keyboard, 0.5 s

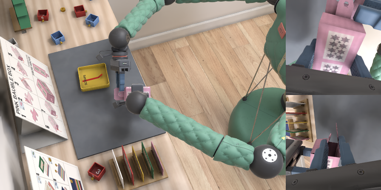R -116 1425 1071, 1 70 -72, -41 66 64, 22. L -42 1438 1046, -1 71 70, -1 -70 71, 56. Base. Camera 1534, -1 81 59, 100 1 0

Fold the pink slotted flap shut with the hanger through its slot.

R> d5 q1 j1 L> x8
